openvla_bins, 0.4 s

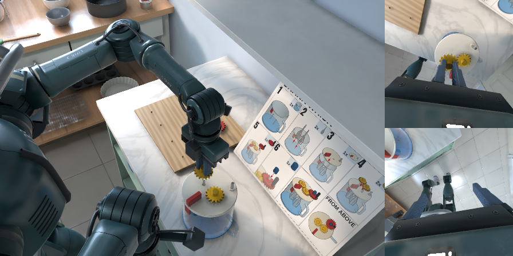R -81 251 589, 0 68 74, 25 71 -65, 110. L 28 97 840, 0 67 74, 66 55 -51, 15. Base. Camera 1746, 0 -68 -74

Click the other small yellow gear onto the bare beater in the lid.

128 128 128 128 128 128 255 128 139 137 128 128 128 0 128 128 128
